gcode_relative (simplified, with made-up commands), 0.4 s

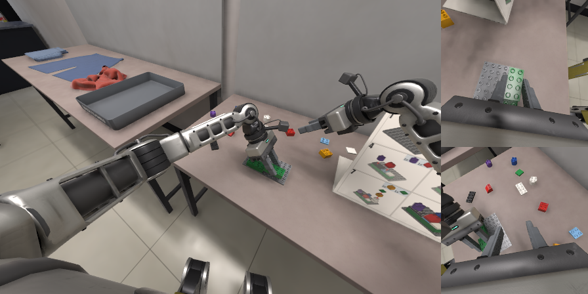R 546 -191 158, 45 46 -77, 72 -70 0, 48. L 448 -109 46, -27 -59 -76, -91 41 0, 30. Base. Camera 119 15 457, 68 13 -72, 19 -98 0

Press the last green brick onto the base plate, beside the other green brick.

T2 G91 G1 X0.6 Y1.3 Z-11.9 A0.0 B0.0 C0.0 S0.2
